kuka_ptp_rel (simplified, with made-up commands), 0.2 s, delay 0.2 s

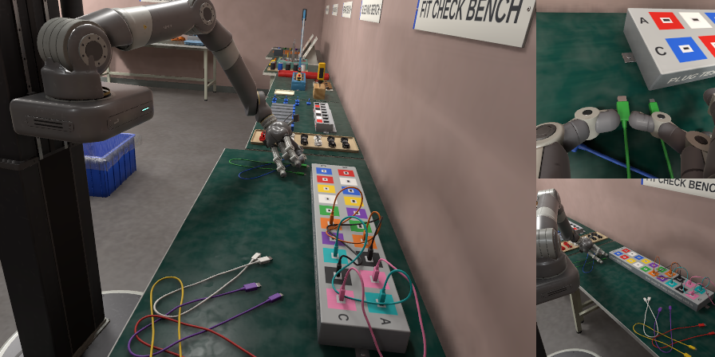R joints -72 73 -8 70 138 -59 46, 515 534 773, 72 -22 -66, -18 -97 14, 9, tips 0 -19 158, 30 104 171, 0 14 160, -30 112 167. Torso joints 786. Base. Camera 689 -799 1280, -20 90 -39, 97 24 6

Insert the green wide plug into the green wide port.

PTP_REL {A1 1.13, A2 -9.05, A3 2.44, A4 9.68, A5 -1.05, A6 0.95, A7 -5.67}
GRIP(0.0)
SET_thumb({thumb_x 0.0, thumb_y 2.0, thumb_z -0.7})
SET_middle({middle_x 0.0, middle_y -1.2, middle_z 0.0})
SET_ring({ring_x 0.0, ring_y -1.5, ring_z 0.3})
